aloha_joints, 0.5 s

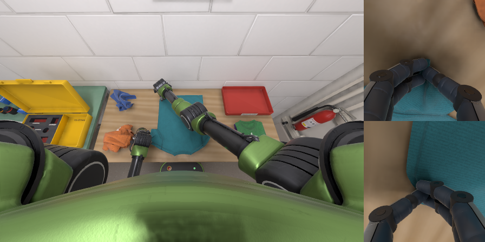R joints -35 45 30 -12 -37 -162, 653 159 18, 0 0 -100, -92 -40 0, 0, tips 0 -3 144, 12 -2 145, -12 3 147. L joints -8 -33 126 -27 -62 -135, 310 235 17, 0 0 -100, 86 51 0, 0, tips 0 6 145, 12 -5 146, -12 -5 146. Torso joints 657. Base. Head 0 66. Camera 91 1 839, 40 0 -91, 0 -100 0
[-0.135, -0.581, 2.192, -0.469, -1.075, -2.365, 0.00, 0.000, 0.006, 0.145, 0.012, -0.005, 0.146, -0.012, -0.005, 0.146, -0.604, 0.793, 0.528, -0.207, -0.640, -2.823, 0.00, 0.000, -0.003, 0.144, 0.012, -0.002, 0.145, -0.012, 0.003, 0.147, 0.657, 0.000, 0.000, 0.000, 0.001, 1.153]

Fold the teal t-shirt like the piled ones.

[-0.208, -0.583, 2.299, -0.446, -1.172, -2.415, 0.00, 0.000, -0.025, 0.124, 0.012, 0.019, 0.132, -0.012, 0.018, 0.132, -0.585, 0.701, 0.744, -0.157, -0.741, -2.836, 0.00, 0.000, 0.025, 0.124, 0.012, -0.023, 0.131, -0.012, -0.024, 0.131, 0.657, 0.000, 0.000, 0.000, 0.002, 1.153]
